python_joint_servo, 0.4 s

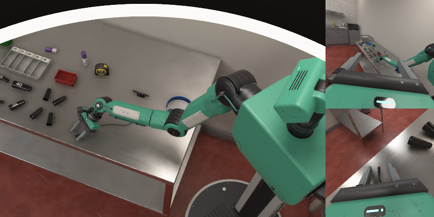R joints 16 18 54 55 -135 56 -75, 549 -694 16, 76 -2 -65, -2 -100 1, 47. L joints 65 37 -44 101 126 -56 139, 580 35 633, -5 -99 -13, -100 5 2, 110. Torso joints 889. Camera 733 225 1750, -30 -41 -86, -83 55 3
right.servo_j([0.279, 0.319, 0.949, 0.962, -2.348, 0.974, -1.304])
right.gripper.move(0.047)
left.servo_j([1.127, 0.643, -0.769, 1.771, 2.193, -0.973, 2.419])
left.gripper.move(0.110)
torso.move(0.889)

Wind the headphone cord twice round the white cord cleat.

right.servo_j([0.279, 0.319, 0.947, 0.962, -2.352, 0.975, -1.300])
right.gripper.move(0.110)
left.servo_j([1.127, 0.643, -0.769, 1.770, 2.193, -0.973, 2.419])
